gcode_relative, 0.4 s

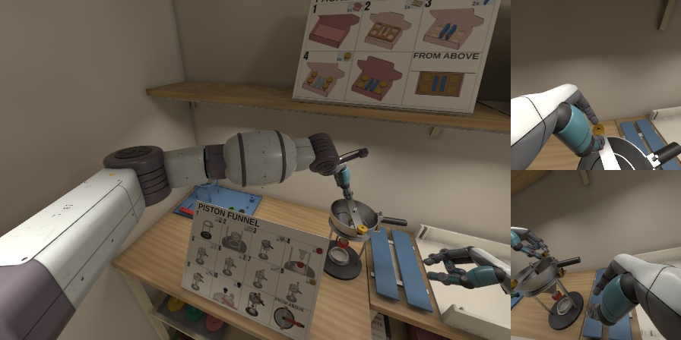R 517 -445 174, 27 71 -65, 93 -36 -1, 10, tips 21 37 153, 23 80 154, 8 54 93. L 731 -251 265, -8 -47 -88, -99 14 2, 13, tips 22 -34 153, 23 -82 155, 9 -55 92. Base. Camera 139 11 695, 85 9 -52, 10 -99 0

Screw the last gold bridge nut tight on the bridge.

T1 G91 G1 X0.0 Y0.0 Z0.0 A0.0 B0.0 C0.0 S10.1
T2 G91 G1 X-3.2 Y0.0 Z-0.4 A0.3 B0.2 C37.3 S13.5
